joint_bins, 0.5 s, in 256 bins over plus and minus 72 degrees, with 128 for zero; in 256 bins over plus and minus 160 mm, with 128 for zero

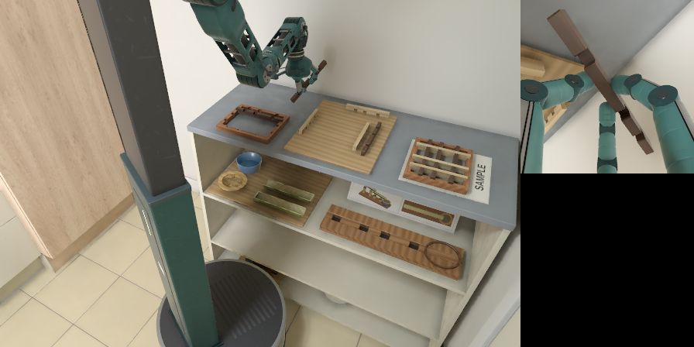R joints -27 28 79 -9 -112 -12, 557 226 110, 51 24 -82, 62 55 55, 24, tips 0 -24 152, 11 7 154, -20 12 152. Torso joints 845. Base. Camera -279 -787 756, 40 65 -64, 84 -54 -2

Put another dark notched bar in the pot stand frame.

110 115 144 92 138 76 15 128 128 128 128 128 128 128 128 128 128 128 128 128
